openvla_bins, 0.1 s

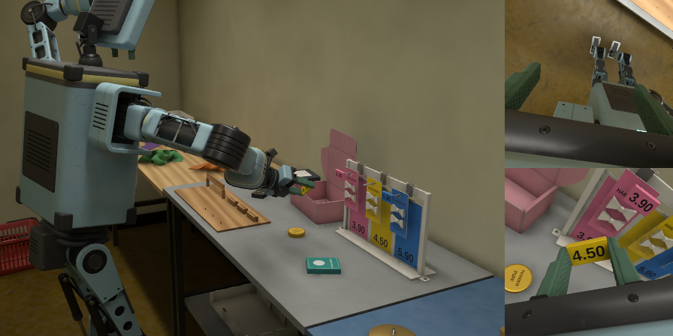R 165 63 1757, 84 24 48, 53 -47 -70, 43. L -463 -406 2032, 0 96 29, 66 21 -72, 110. Base. Camera 747, 0 -96 -28

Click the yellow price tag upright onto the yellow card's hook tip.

140 126 114 152 134 129 76 128 128 128 128 128 128 255 128 128 128
